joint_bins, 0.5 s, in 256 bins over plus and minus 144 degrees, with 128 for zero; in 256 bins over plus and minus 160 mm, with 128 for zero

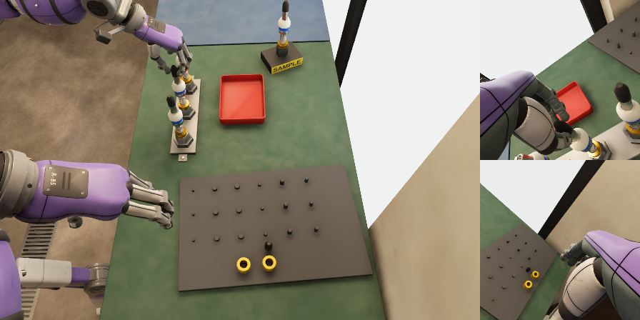R joints 135 30 -66 118 -96 110 -96, 417 -46 381, 0 0 -100, 100 0 0, 96, tips 15 -12 123, 21 106 124, 4 106 125, -13 107 122. L joints 140 87 -111 106 86 -56 11, 488 405 188, 0 0 -100, -99 17 -1, 15, tips 15 -32 124, 24 -62 125, 7 -62 125, -10 -40 66. Torso joints 442. Base. Camera 558 -250 806, 6 51 -86, 98 -18 -4

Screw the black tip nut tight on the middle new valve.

128 128 128 128 128 128 128 255 128 128 128 128 128 128 128 128 128 128 128 128 128 128 128 128 128 128 128 0 130 113 124 127 135 126 127 136 125 128 128 125 128 128 128 128
